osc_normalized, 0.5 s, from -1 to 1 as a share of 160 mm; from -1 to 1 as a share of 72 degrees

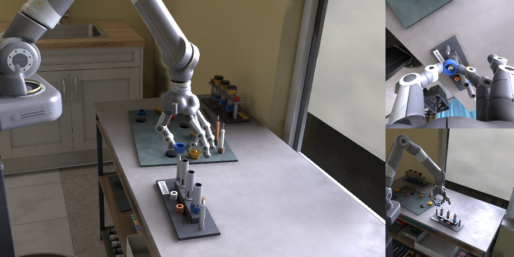R 428 -327 163, 3 -3 -100, 60 -80 4, 30, tips 0 -27 176, 30 94 176, 0 26 178, -30 94 176. Base. Camera -284 -1272 759, 57 71 -42, 80 -60 6

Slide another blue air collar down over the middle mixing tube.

[-0.168, -0.575, 0.078, -0.006, -0.002, 0.008, 0.81, 0.000, 0.000, 0.000, 0.000, 0.000, 0.000, 0.000, 0.000, 0.000, 0.000, 0.000, 0.000, 0.000, 0.000, 0.000]
